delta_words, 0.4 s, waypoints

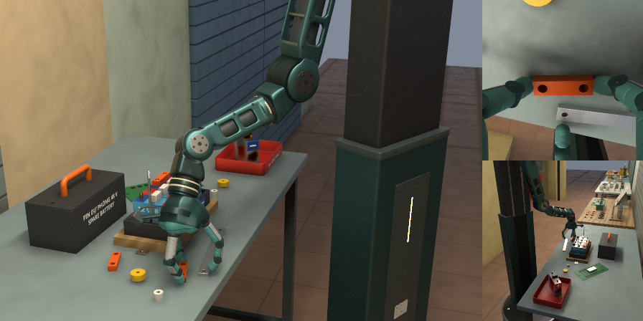R -99 650 1142, 12 99 0, 48 -6 87, 68, tips 0 -43 153, 38 22 153, -34 20 153. Base. Camera 1450, 0 35 94, 100 0 0

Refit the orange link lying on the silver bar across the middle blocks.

R up 4 close 33t500522493i472484490m522487492 B500500500
